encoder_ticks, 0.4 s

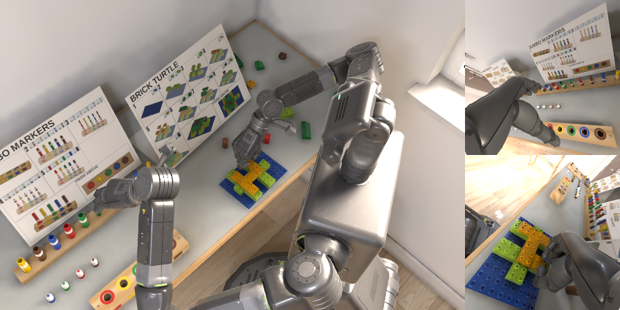R joints -7 67 -28 118 76 -44 -38, 264 -257 39, -6 -1 -100, 43 90 -3, 7, tips 17 30 106, 18 62 108, 7 43 74, -10 40 66, -21 39 60. L joints 66 33 -48 116 45 -107 57, 470 135 335, 0 0 -100, -100 0 0, 96, tips 15 12 123, 21 -106 124, 4 -106 125, -13 -107 122, -28 -104 102. Torso joints 371. Base. Camera 92 596 1455, 14 -51 -85, -95 -32 4
1972,2816,1727,3396,2916,1542,1616,7,17,30,106,18,62,108,7,43,74,-10,40,66,-21,39,60,2794,2423,1503,3373,2559,827,2696,96,15,12,123,21,-106,124,4,-106,125,-13,-107,122,-28,-104,102,371,0,0,2048

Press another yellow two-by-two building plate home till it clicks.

1971,2812,1725,3392,2914,1545,1613,5,18,30,106,19,56,107,7,43,74,-10,40,66,-21,39,59,2794,2423,1503,3373,2559,827,2696,96,15,12,123,21,-106,124,4,-106,125,-13,-107,122,-28,-104,102,371,0,0,2048
